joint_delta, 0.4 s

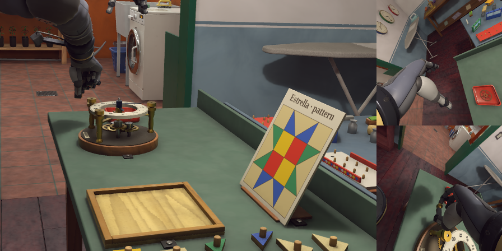R joints 83 67 -106 127 68 -37 9, 419 -168 888, 2 1 -100, 54 84 1, 3, tips 18 35 106, 19 60 107, 7 45 63, -10 43 56, -22 42 51. L joints 84 6 -61 77 43 -98 57, 631 -24 1109, 0 0 -100, -100 0 0, 96, tips 15 12 123, 21 -106 124, 4 -106 125, -13 -107 122, -28 -104 102. Torso joints 693. Base. Camera -137 -1465 1230, 55 79 -28, 83 -56 5

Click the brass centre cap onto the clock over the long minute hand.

R547613536433743462249497t501506498i501494497m500500500r500500500l500500500 B500500500
